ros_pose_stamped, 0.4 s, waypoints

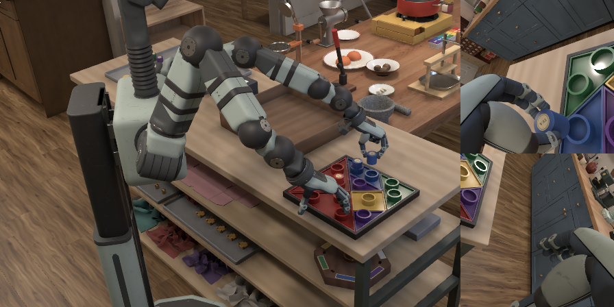R 433 -359 204, 0 0 -100, 100 0 0, 81, tips 13 -10 103, 18 89 104, 3 90 105, -11 90 102. L 671 -10 98, -1 -1 -100, -98 19 1, 23, tips 13 -19 104, 20 -55 105, 5 -55 105, -8 -36 47. Base. Camera 169 -1402 1039, 5 85 -53, 99 -12 -9
right_pose: {position: {x: 0.4325, y: -0.3591, z: 0.2040}, orientation: {x: -0.707, y: -0.707, z: 0.000, w: 0.001}}
right_gripper: {position: 0.0806}
right_thumb: {thumb_x: 0.0125, thumb_y: -0.0103, thumb_z: 0.1033}
right_index: {index_x: 0.0178, index_y: 0.0890, index_z: 0.1043}
right_middle: {middle_x: 0.0033, middle_y: 0.0896, middle_z: 0.1053}
right_ring: {ring_x: -0.0106, ring_y: 0.0899, ring_z: 0.1022}
left_pose: {position: {x: 0.6708, y: -0.0099, z: 0.0983}, orientation: {x: 0.635, y: -0.772, z: 0.001, w: 0.007}}
left_gripper: {position: 0.0231}
left_thumb: {thumb_x: 0.0127, thumb_y: -0.0194, thumb_z: 0.1042}
left_index: {index_x: 0.0202, index_y: -0.0550, index_z: 0.1051}
left_middle: {middle_x: 0.0051, middle_y: -0.0553, middle_z: 0.1049}
left_ring: {ring_x: -0.0082, ring_y: -0.0359, ring_z: 0.0465}
base: {forward: 0.0000, left: 0.0000, turn_left: 0.000}

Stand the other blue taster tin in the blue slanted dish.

right_pose: {position: {x: 0.4328, y: -0.3587, z: 0.2041}, orientation: {x: -0.707, y: -0.707, z: 0.001, w: 0.001}}
left_pose: {position: {x: 0.6710, y: -0.0132, z: 0.0700}, orientation: {x: 0.635, y: -0.772, z: 0.003, w: 0.008}}
left_gripper: {position: 0.0086}
left_thumb: {thumb_x: 0.0140, thumb_y: -0.0336, thumb_z: 0.1010}
left_index: {index_x: 0.0190, index_y: -0.0478, index_z: 0.1032}
left_middle: {middle_x: 0.0049, middle_y: -0.0489, middle_z: 0.1030}
left_ring: {ring_x: -0.0082, ring_y: -0.0360, ring_z: 0.0465}
base: {forward: 0.0000, left: 0.0001, turn_left: 0.000}
